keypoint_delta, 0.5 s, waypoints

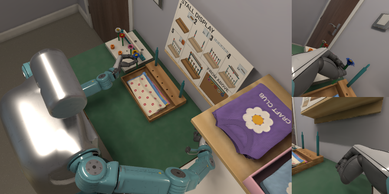R 273 1323 595, -33 67 67, 64 -36 68, 0, tips 21 44 80, 18 47 124, 6 44 75. L -39 1261 980, 94 19 29, 29 2 -96, 3, tips 15 -37 124, 21 -56 126, 4 -55 126. Base. Camera 1399, 1 86 51, 100 -2 0

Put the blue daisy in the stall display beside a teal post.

R500500500t500500500i500500500m500500500 L635505400502502425517502418t501492498i501503498m499503498 B500500500
